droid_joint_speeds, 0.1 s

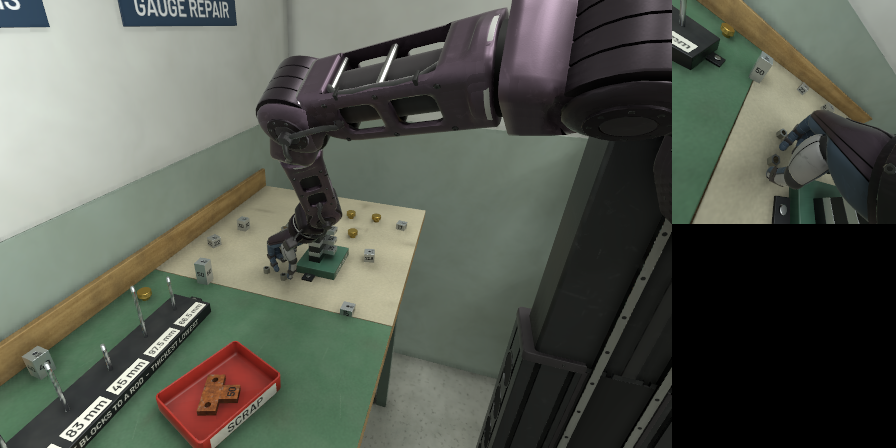R joints 126 105 108 74 -34 -40 -119, -191 -586 871, 0 0 -100, -33 -94 0, 15, tips 13 19 105, 13 58 105, 6 36 62, -8 34 55, -18 33 50. Torso joints 816. Base. Camera 413 -270 1344, -84 -28 -47, -32 95 2

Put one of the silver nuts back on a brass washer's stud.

[0.05, 0.05, 0.00, -0.06, 0.02, 0.04, -0.05, 0.85, -0.003, -0.020, 0.000, -0.003, 0.022, 0.005, -0.010, 0.000, 0.009, 0.000, -0.010, -0.001, 0.000, 0.000, 0.000, 0.000, 0.000, 0.000, 0.00]
